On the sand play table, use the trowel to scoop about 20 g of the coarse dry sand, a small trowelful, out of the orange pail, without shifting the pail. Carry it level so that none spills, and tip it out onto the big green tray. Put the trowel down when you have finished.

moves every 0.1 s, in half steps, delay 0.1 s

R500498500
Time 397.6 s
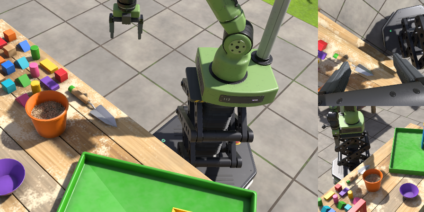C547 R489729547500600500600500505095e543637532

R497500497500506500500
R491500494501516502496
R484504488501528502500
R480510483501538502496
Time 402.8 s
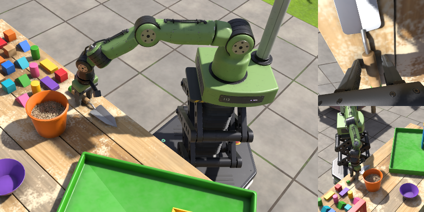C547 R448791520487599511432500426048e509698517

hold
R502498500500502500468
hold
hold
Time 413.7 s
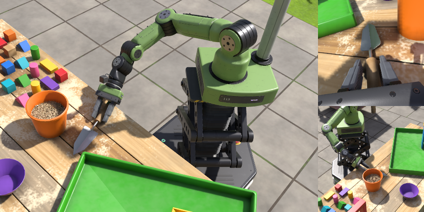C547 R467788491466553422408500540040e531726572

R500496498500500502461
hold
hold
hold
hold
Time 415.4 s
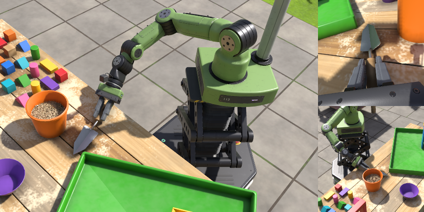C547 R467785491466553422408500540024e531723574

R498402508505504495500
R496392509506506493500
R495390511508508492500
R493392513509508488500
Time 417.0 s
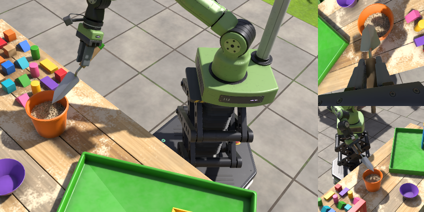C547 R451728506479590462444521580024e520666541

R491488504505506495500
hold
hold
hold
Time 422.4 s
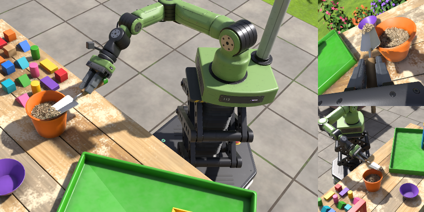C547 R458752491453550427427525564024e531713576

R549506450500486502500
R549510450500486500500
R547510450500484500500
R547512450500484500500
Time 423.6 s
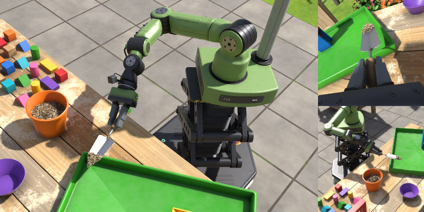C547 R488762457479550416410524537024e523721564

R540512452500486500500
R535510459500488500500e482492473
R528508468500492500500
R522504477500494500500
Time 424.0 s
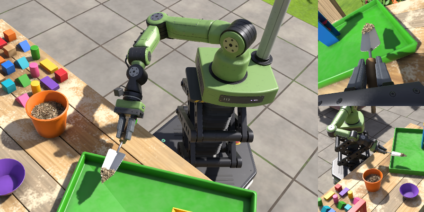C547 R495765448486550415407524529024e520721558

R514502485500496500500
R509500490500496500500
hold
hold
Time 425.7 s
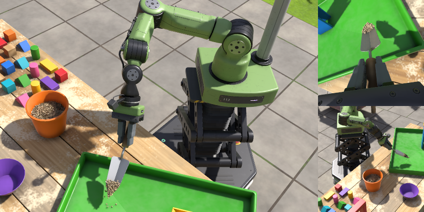C547 R495755438498586449409520537024e511684523

R494480474529500493500
R495484478522500495500
R497488485515502497500
R498492493
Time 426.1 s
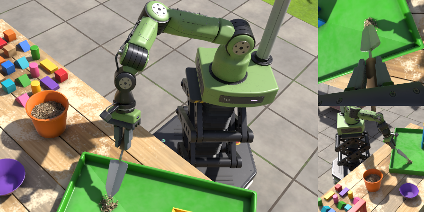C547 R493753433502593464410517540024e514678504

hold
R501496502
hold
hold
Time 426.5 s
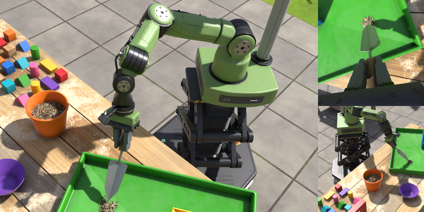C547 R493752432502594465410517541024e515678503

hold
R497496512498500501500
R494498525495500505500
R486498548487500509500e483512578
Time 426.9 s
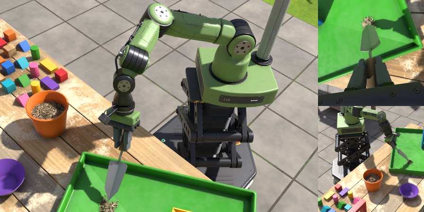C547 R493752434501593464410516541024e514678507

R479498569483500512500
R471498584478502515500
R469502591477502517500
R467504595475502519500
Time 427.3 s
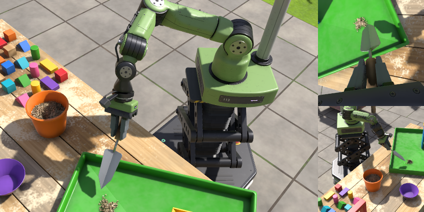C547 R487753451489586450409512540024e512682534

R465508594475502519500e524550638
R461514591475502519500
R460520589475502519500
R461530585475502519500
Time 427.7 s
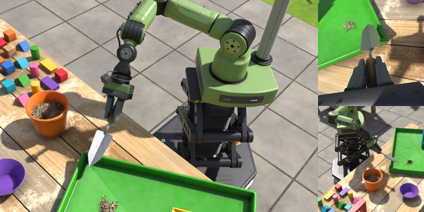C547 R478757471477573435408506539024e519694561

R460540579475502517500
R462554571478502515500
R466566562482502514500
R472572547485502513500e532588520
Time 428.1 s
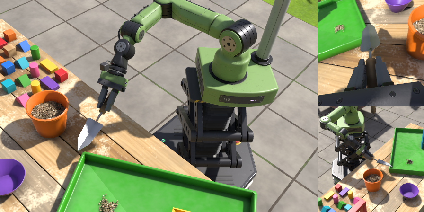C547 R471766485470560426408503540024e529712575

R479572534489500510500e525576506
R491560518495500505500e512556495
R498544508e506532493
R502534500e498516491
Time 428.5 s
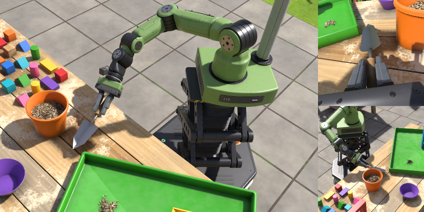C547 R467780491466552422408500540024e532725574

R500530498e494506490
R500526498e494508490
R502520500e498510493
R502510500e500506498
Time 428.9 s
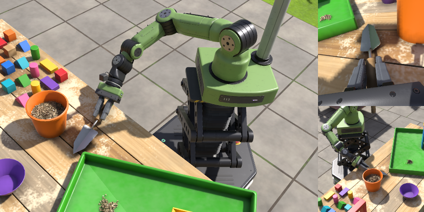C547 R467787491466553422408500540024e531727573

Re502502500
hold
hold
R500498498500500500524
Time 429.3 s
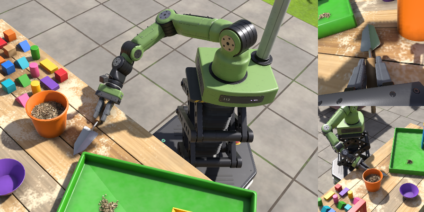C547 R467788491466553422408500540024e531727573

hold
hold
R502498500
hold
hold
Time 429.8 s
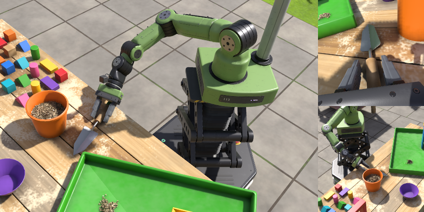C547 R467788491466553422408500540048e531727573

hold
R501490502
R503482505500500502509
R506470510
R507460512500500500521
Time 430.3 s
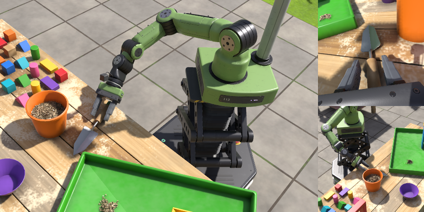C547 R468785492466552422408500540057e532725574

R507442514
R507428514500500500514
R507416514
R507412512500500500509
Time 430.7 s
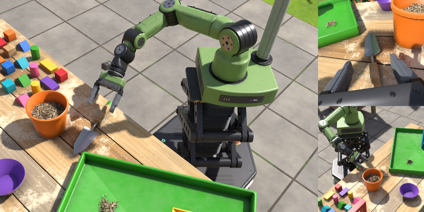C547 R469768496466553422408500540090e534715580

R508422510
R506438510500500500503
R502456507
R501472504
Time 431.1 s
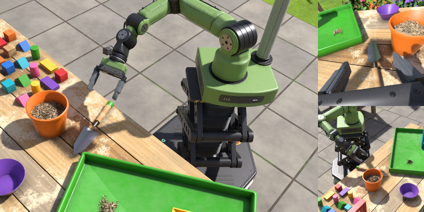C547 R470757498465553422409500541095e536705583

R502486500
hold
hold
hold
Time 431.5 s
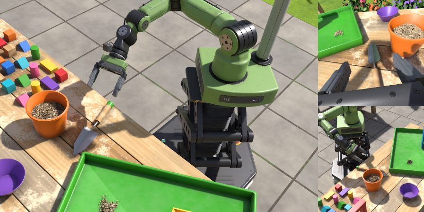C547 R470756498466553422409500540095e536703583

hold
hold
hold
hold
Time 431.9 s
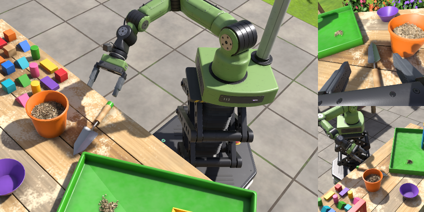C547 R470756498466553422409500540095e536704583

hold
hold
hold
hold
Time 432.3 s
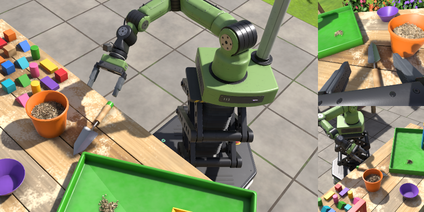C547 R470756498466553422409500540095e536704583

done
